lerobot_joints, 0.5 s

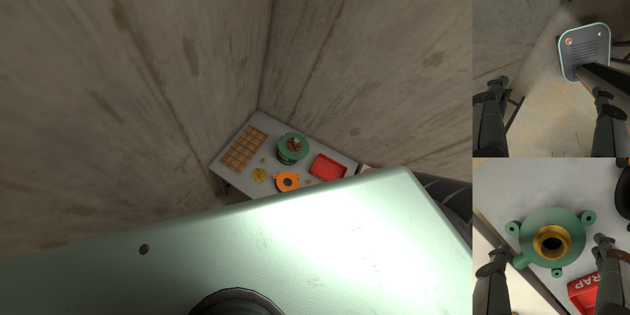R joints -54 52 102 41 -45 1, 134 -464 60, 0 -1 -100, 97 23 0, 126, tips 0 -75 146, 12 74 147, -12 74 147. L joints -58 10 115 6 -58 80, 69 274 53, 0 0 -100, -27 -96 0, 126, tips 0 75 146, 12 -74 147, -12 -74 147. Torso joints 906. Base. Camera 110 -16 867, 42 -10 -90, -23 -97 0
{"right_j1.pos": -53.6, "right_j2.pos": 52.1, "right_j3.pos": 102.2, "right_j4.pos": 41.1, "right_j5.pos": -45.0, "right_j6.pos": 0.7, "right_grip.pos": 100, "right_thumb_x.pos": 0.0, "right_thumb_y.pos": -75.0, "right_thumb_z.pos": 145.5, "right_index_x.pos": 11.5, "right_index_y.pos": 73.6, "right_index_z.pos": 146.8, "right_middle_x.pos": -11.5, "right_middle_y.pos": 73.6, "right_middle_z.pos": 146.6, "left_j1.pos": -57.6, "left_j2.pos": 10.1, "left_j3.pos": 115.5, "left_j4.pos": 6.3, "left_j5.pos": -57.6, "left_j6.pos": 79.6, "left_grip.pos": 100, "left_thumb_x.pos": 0.0, "left_thumb_y.pos": 75.0, "left_thumb_z.pos": 145.5, "left_index_x.pos": 11.5, "left_index_y.pos": -73.6, "left_index_z.pos": 146.7, "left_middle_x.pos": -11.5, "left_middle_y.pos": -73.9, "left_middle_z.pos": 146.8, "t1.pos": 906.5, "forward.pos": 0.0, "left.pos": 0.0, "turn_left.pos": 0.0}

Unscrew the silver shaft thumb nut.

{"right_j1.pos": -51.3, "right_j2.pos": 56.4, "right_j3.pos": 107.1, "right_j4.pos": 42.6, "right_j5.pos": -50.2, "right_j6.pos": 27.6, "right_grip.pos": 84, "right_thumb_x.pos": 0.0, "right_thumb_y.pos": -61.6, "right_thumb_z.pos": 145.8, "right_index_x.pos": 11.5, "right_index_y.pos": 60.7, "right_index_z.pos": 146.9, "right_middle_x.pos": -11.5, "right_middle_y.pos": 60.0, "right_middle_z.pos": 147.0, "left_j1.pos": -57.6, "left_j2.pos": 10.1, "left_j3.pos": 115.5, "left_j4.pos": 6.3, "left_j5.pos": -57.6, "left_j6.pos": 79.6, "left_grip.pos": 100, "left_thumb_x.pos": 0.0, "left_thumb_y.pos": 75.2, "left_thumb_z.pos": 145.4, "left_index_x.pos": 11.5, "left_index_y.pos": -74.1, "left_index_z.pos": 146.5, "left_middle_x.pos": -11.5, "left_middle_y.pos": -74.0, "left_middle_z.pos": 146.7, "t1.pos": 906.5, "forward.pos": 0.0, "left.pos": 0.0, "turn_left.pos": 0.0}
